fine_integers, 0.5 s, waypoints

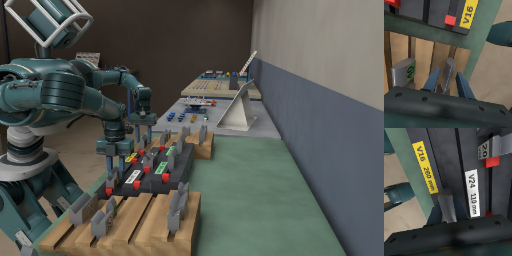R 313 -126 57, 0 -1 -100, 100 0 0, 26. L 294 296 54, 0 0 -100, -100 0 0, 40. Base. Camera 665 -1099 470, -11 96 -24, 99 11 3
31324,-12641,5661,22235,22145,-160,2588,29402,29633,5420,22172,-22208,43,3980,0,0,0

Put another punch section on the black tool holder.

31319,-12973,4687,22235,22138,-164,1591,29429,29629,3974,22189,-22237,-76,0,-15,-5,0
